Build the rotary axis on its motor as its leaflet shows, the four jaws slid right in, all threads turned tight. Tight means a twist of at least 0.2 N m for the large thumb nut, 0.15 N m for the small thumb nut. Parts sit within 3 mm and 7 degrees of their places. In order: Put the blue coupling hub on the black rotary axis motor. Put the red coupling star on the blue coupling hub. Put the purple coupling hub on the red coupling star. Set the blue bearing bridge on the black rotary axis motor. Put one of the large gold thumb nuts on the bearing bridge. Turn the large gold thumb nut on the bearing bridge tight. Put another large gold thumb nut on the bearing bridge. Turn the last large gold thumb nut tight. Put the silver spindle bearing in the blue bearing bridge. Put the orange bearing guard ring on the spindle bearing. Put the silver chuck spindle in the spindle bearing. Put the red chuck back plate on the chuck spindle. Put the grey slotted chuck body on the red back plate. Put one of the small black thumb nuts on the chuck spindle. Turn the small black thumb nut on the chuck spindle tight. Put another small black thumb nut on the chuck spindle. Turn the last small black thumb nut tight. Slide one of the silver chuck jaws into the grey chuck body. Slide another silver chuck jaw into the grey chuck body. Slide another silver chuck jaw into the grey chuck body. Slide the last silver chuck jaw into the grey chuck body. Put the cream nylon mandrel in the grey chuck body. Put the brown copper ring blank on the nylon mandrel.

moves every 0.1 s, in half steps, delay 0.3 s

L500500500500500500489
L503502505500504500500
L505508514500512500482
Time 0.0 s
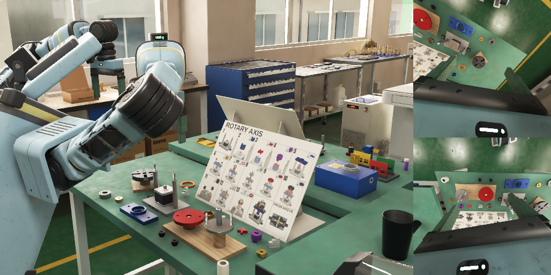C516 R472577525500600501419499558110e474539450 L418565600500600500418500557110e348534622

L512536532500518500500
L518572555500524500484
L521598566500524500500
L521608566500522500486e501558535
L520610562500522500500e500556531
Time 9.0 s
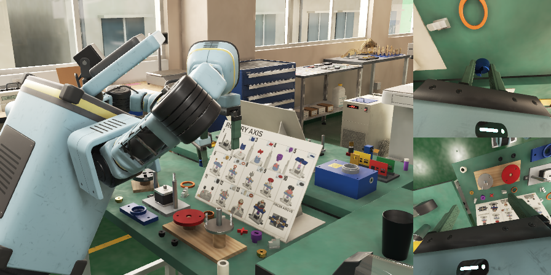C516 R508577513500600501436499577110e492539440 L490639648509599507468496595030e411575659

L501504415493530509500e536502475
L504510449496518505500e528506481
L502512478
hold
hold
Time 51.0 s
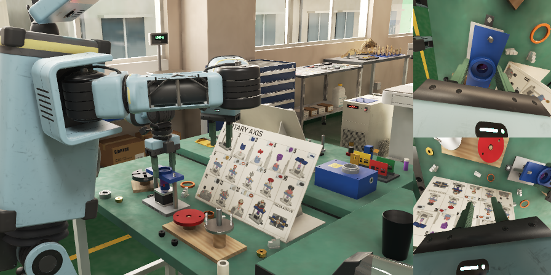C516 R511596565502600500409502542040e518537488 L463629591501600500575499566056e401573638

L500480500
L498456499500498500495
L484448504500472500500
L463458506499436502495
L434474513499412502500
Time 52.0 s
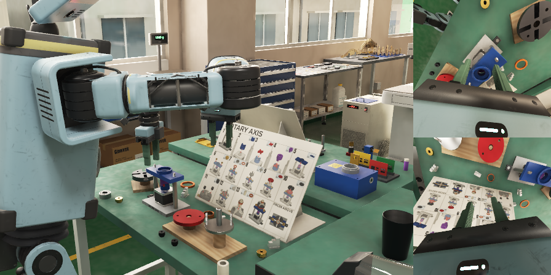C516 R511596565502600500409502542040e518537488 L446619594501600500518499598050e387576646

L428578511498422501500
L459598507499452502500
L481600503499476502500
L494586500500492500500
L500558500
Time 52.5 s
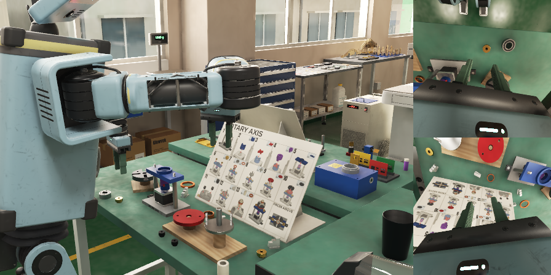C516 R511595565502600500409502542040e518537488 L422633599500600500439500580044e362587648

L500532500
L500512500
hold
hold
hold
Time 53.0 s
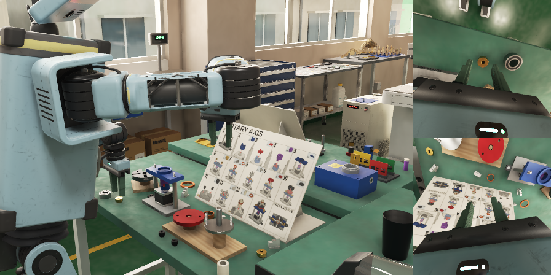C516 R511595565502600500409502542040e518537488 L420650599500600500435500576044e358591645

hold
L499508502
L501516504
L499524502e498500499
L500526500
L500520500
L500512500
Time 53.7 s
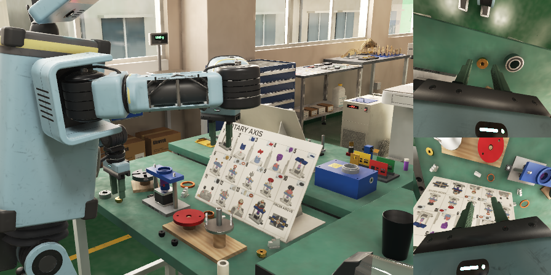C516 R511596565502600500409502542040e518537488 L420653600500600500435500576044e358592644

hold
hold
L500500500500500500460
L500500500500500500460
L500500500500500500460
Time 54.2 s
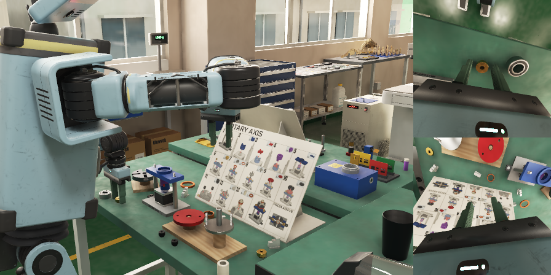C516 R511596565502600500409502542040e518537488 L420656600500600500435500576044e358592644

L500500500500500500472
hold
hold
L500478500
L500452500
L502418501
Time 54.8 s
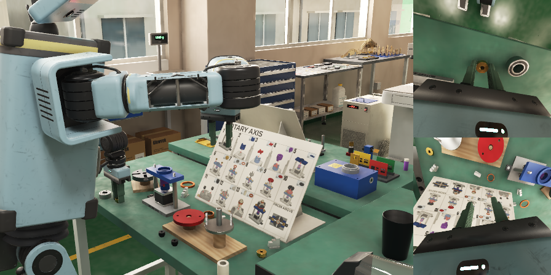C516 R511595565502600500409502542040e518537488 L420656600500600500435500576026e358592644

L504396501500496500500
L520388503500472500500e537472516
L541396503499444502500e561466513
L569412505499428502500e585458509
L592426507499424502500e597438508
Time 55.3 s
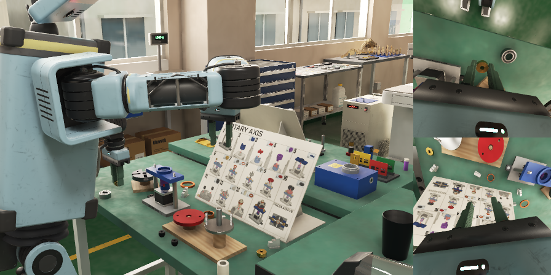C516 R511595565502600500409502542040e518537488 L422634600501600500428500570026e362587648

L602450506499420502500e596446498
L604466506500418500500e584470480
L582488504501428498500
L555502505501446498500
L528512504501470498500
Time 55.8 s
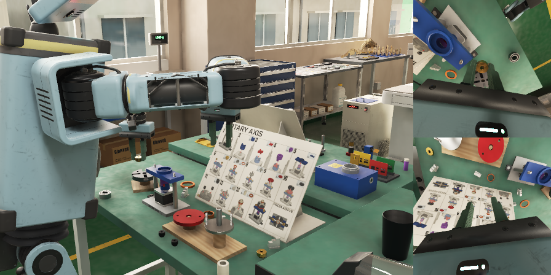C516 R511596565502600500409502542040e518537488 L445617601499600500400499506026e385575647

L512514501
hold
L500504500
hold
L500500500
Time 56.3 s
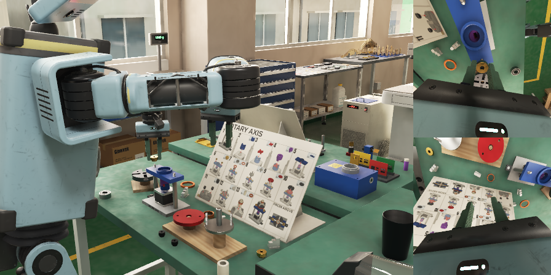C516 R511596565502600500409502542040e518537488 L453619602500600500402500480026e390577644

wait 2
L500502500
L500506500
L500508500502498501500
L499508502
L500510500
L500510500
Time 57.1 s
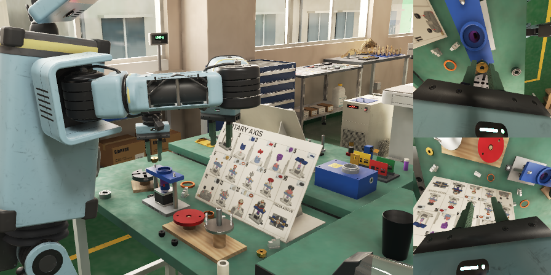C516 R511595565502600500409502542040e518537488 L453620602500600501402500480026e390577644

L500510500
L500510500
L500510500
L500510500
L500506500
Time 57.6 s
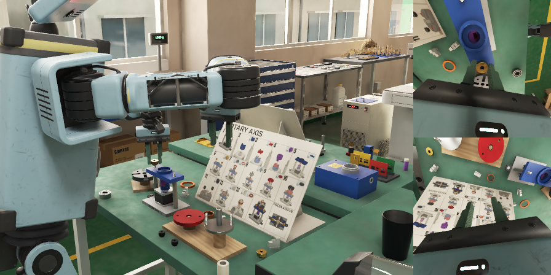C516 R511595565502600500409502542040e518537488 L453623602500600501402500480026e389578643

hold
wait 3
L500500500
hold
hold
hold
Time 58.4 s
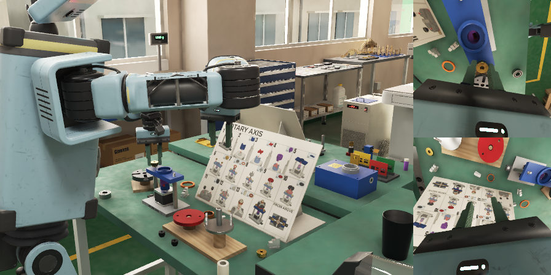C516 R511596565502600500409502542040e518537488 L453624602500600501402500480026e389579643

R500500500 L500504500499546502504
L500506500499592502500
L500506500500610500500
L500508500500610500500e505472512
L500508500499612502500
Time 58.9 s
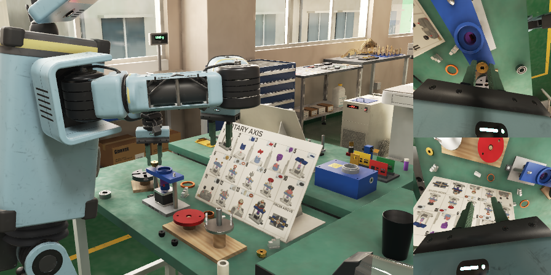C516 R511595565502600500409502542040e518537488 L453624602500600501400500502026e390578643

L500508500499612502500
L499508502500612500500
L499508502500612500500
L499508502500612500500e506476508
L499508502499612502500e507474506
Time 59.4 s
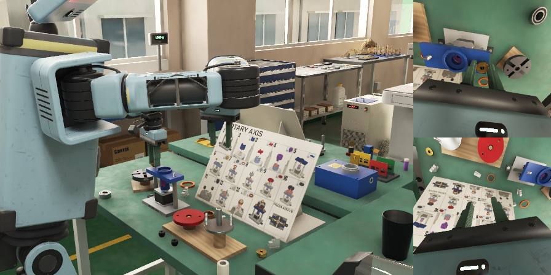C516 R511596565502600500409502542040e518537488 L453624602500600501458499591026e391570647

L499508502501612502500e507478504
L499508502502612501500e505480504
L499508502500612500500e505482504
L499508502500612500500e505482504
L499508502500612500500
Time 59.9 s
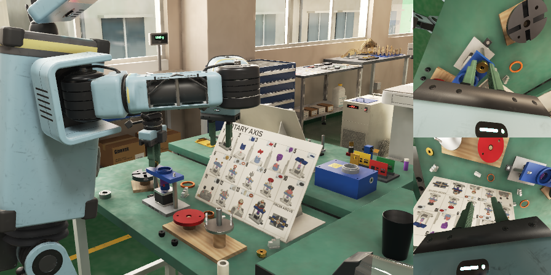C516 R511595565502600500409502542040e518537488 L453624602500600501548499588026e392565648

L499508502500612500500
L499508502502612501500
L499508502502612501500
L499508502500612500500
L499508502499612502500e506480500
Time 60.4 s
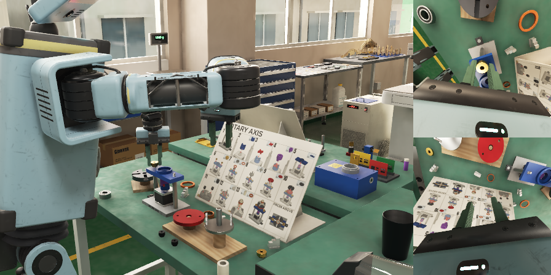C516 R511596565502600500409502542040e518537488 L453624602500600501600500494026e394559649

L499508502499612502500e506480500
L499508502500612500500e506484500
L499508502500612500500
L499508502500612500500
L499508502500612500500
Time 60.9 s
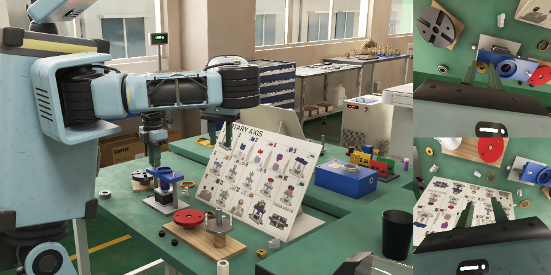C516 R511596565502600500409502542040e518537488 L453624602500600501547501412026e395554649

L499508502500604500500
L499508502500566500500
L499508502500526500500
hold
hold
